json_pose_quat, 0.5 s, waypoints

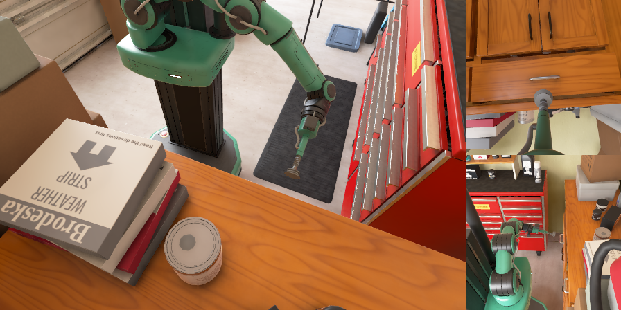R 292 514 777, 95 -6 -31, 7 100 0, 40. Camera 685 477 1358, -56 -19 -81, -34 94 1
{"arm": {"position": [0.292, 0.514, 0.777], "rotation": [0.589, 0.027, 0.807, -0.018], "gripper": 0.040}}

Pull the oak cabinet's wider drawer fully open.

{"arm": {"position": [0.292, 0.514, 0.769], "rotation": [0.590, 0.027, 0.807, -0.017]}}
